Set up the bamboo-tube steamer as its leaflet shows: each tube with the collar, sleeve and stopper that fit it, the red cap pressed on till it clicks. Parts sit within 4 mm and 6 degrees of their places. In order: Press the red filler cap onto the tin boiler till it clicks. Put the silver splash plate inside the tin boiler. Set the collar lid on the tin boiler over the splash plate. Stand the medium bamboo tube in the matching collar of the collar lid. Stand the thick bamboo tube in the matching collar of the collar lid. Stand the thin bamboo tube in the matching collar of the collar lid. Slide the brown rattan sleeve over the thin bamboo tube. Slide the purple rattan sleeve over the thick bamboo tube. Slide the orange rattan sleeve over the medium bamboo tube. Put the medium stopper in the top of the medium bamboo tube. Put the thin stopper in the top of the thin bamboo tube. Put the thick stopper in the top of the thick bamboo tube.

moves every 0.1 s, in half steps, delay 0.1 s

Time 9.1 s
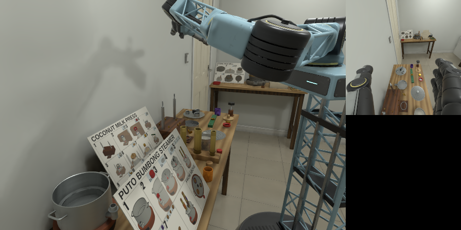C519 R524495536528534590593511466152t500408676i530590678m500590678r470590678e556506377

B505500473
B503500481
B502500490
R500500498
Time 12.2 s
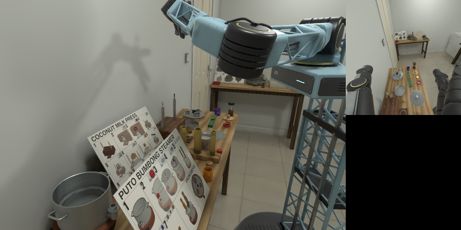C519 R528494548536534587590511458152t500408676i530625657m500590678r470625657e545505386

R502418499488494501500t500508500m500493500
R505402497486490500500t500510500m500491500
R504402488480488499500t500511500m500490500e513384501
R502412479476486500500t500509499m500490499e524386496
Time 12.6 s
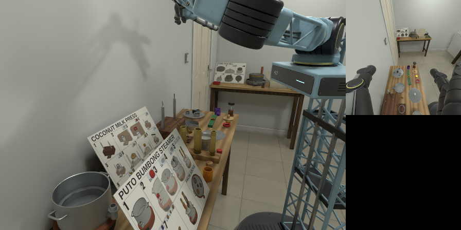C519 R528478547531542585592507462141t500417676i530625657m500581679r470625657e546489386

R499454467473482499500t500507499m500490499e540394484
R497504453470482499500t500506499m500490499
R496552445473484499500t500506500m500490500
R494582446476486500500t500507500m500489500
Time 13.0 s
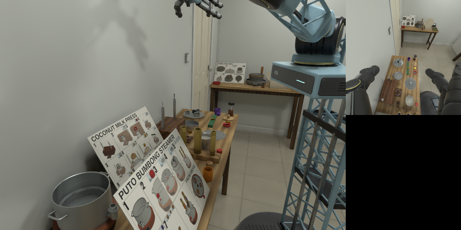C519 R527472539522559578596500473119t500426676i530625657m500568678r470625657e553467384

R493600449480488499500t500508500m500488500
R497602451481490501500t500509500m500488500
R499604452484490501500t500509500m500489500
R498604455483490500500t500509500m500494500
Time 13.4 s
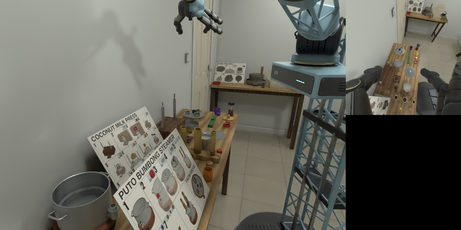C519 R526493528515569571598497481096t500434676i530625657m500554678r470625657e563464376

R500604458483490500500t500509500m500495500
R504604461481490501500t500509500m500495500
R509606464481490501500t500509500
R513608466481490501500t500509500e517482496
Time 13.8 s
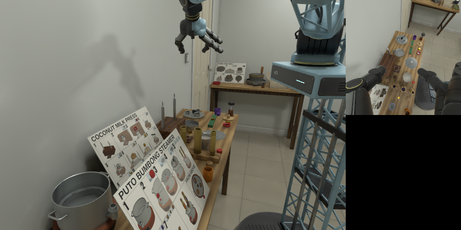C519 R527515519511576564599495489080t500444676i530625657m500547678r470625657e569463371

R514608471481490501500t500501500m500497500
R519608475483488500500t500507499i500498502m500486498r500498502
R524608478483488500500t500502500i500499500m500500501r500499500
R529608482481490501500t500503500m500504501e487462526
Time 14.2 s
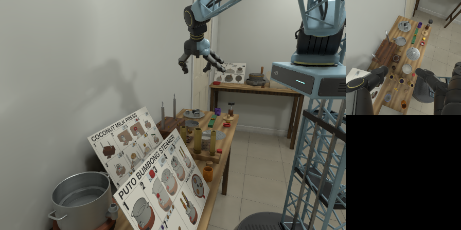C519 R530538513506583555600494497065t500450676i530624658m500539677r470624658e572459371

R530606487481490501500t500502500i500502498m500507501r500502498
R532606490483490500500i500503497r500503497
R537606494483490500500t500501500i500503497r500503497e458460559
R542606498481490501500i500505496r500505496e445470568
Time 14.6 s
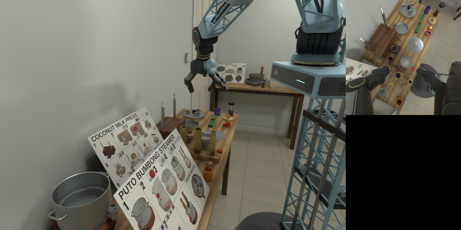C519 R537561510503589545600494505069t500452676i530620661m500545678r470620661e567452377

R544604501481490501500i500503497r500503497e435484574
R548604506483490500500e427510570
R549602507483490500500i500505496r500505496e423546561
R549602507483490500500i500503497r500503497e422580549
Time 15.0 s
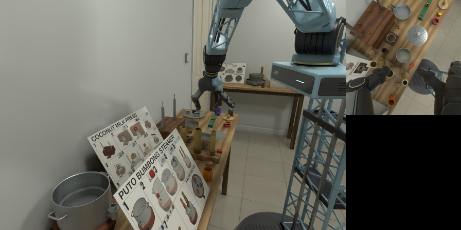C519 R547586510500595533599495514069t500453676i530620662m500545678r470620662e550454394

R549602507486492500500e429606537
R549602507487492499500i500505496r500505496e438624533
R549604507487492499500i500505496r500505496e445632533
R546604507486492500500e450628540
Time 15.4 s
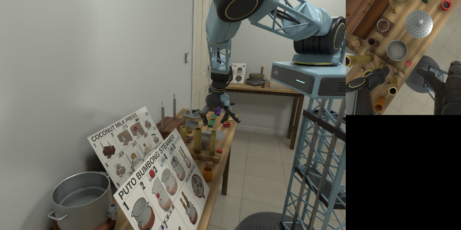C519 R557608511499597524598496520069t500453676i530622660m500545678r470622660e537478400

R545600508486492500500i500503497r500503497e457624547
R539594507484490501500e461614556
R528578505483490500500e468590556
R517560503486492500500e477564548
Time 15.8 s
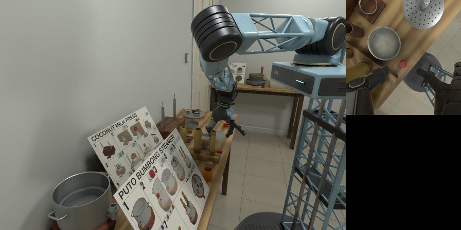C519 R565626512498599515597498526069t500453676i530624657m500545678r470624657e531497408

R509534503490494500500e485536535
Re494516519
hold
hold
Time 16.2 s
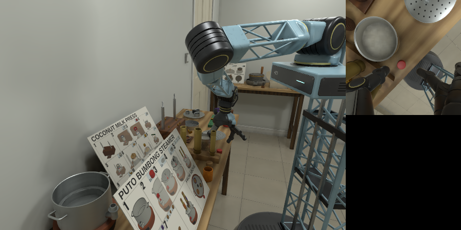C519 R566632513497600509596500529069t500453676i530625657m500545678r470625657e527506415

R496518498t500501500m500499500
R493536497t500504500m500496500
R492546498t500508500m500492500e503536505
R494546499t500510500m500490500e502534503
